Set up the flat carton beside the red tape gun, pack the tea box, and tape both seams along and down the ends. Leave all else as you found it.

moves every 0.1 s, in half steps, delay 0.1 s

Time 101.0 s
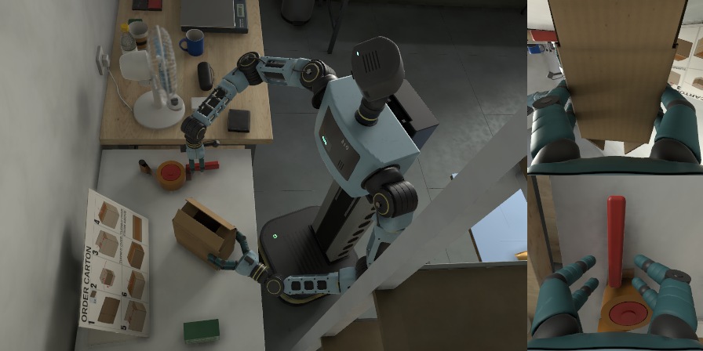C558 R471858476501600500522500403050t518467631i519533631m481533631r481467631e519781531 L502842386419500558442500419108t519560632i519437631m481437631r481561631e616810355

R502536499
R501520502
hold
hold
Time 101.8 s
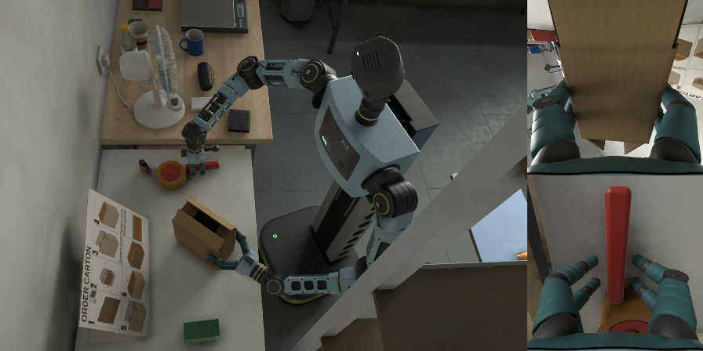C558 R471864476500600500522500403042t518471631i519529631m481530631r481471631e519784529 L502842386419500558442500419108t519560632i519437631m481437631r481561631e616810355

Rt500505500i500495500m500495500r500505500
Rt500505500i500495500r500505500
Rt500505500i500495500m500495500r500505500
Rt500505500i500495500m500496500r500505500
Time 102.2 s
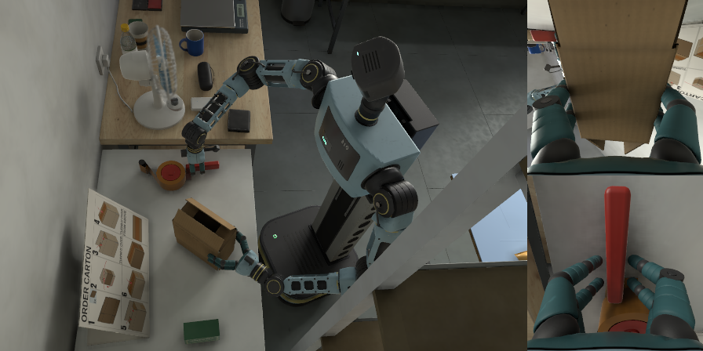C558 R471864476500600500522500403031t518476631i519524631m481525631r481476631e519784529 L502842386419500558442500419108t519560632i519437631m481437631r481561631e616810355

Rt500505500i500495500m500496500r500505500
Rt500505500i500495500m500496500r500505500
Rt500505500i500495500m500496500r500505500 Li499519504m499522505
Rt500505500i500495500m500496500r500505500
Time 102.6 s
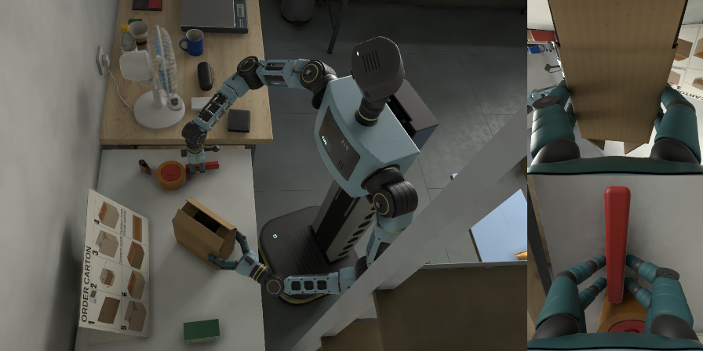C558 R471864476500600500522500403020t518482631i519519631m481520631r481481631e519784529 L502842386419500558442500419108t519560632i519437631m481437631r481561631e616810355

Rt501500500i500500499m500496500r500499500
Ri500500499m500496500r500499500
Rt500514494i500479491m500482493r500519492
Rt500527486i500462478m500466480r500537478
Rt500534478i500453464m500456465r500547464
